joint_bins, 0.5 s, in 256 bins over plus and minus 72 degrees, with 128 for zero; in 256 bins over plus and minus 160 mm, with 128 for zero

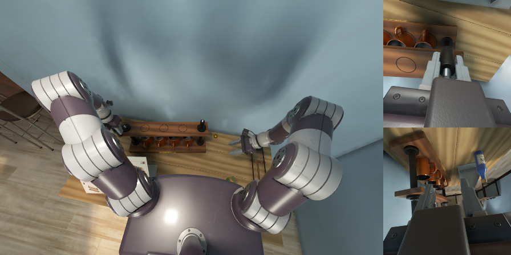R joints 27 24 53 89 53 51 16, 352 -181 263, 0 69 -72, -100 0 0, 46. L joints 40 24 33 87 -1 36 141, 372 449 316, 0 1 -100, 1 100 1, 26. Torso joints 890. Base. Camera 12 6 973, 54 5 -84, 9 -100 0

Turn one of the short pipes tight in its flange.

130 129 128 127 127 129 127 125 127 126 129 130 127 127 130 35 128 135 178 119
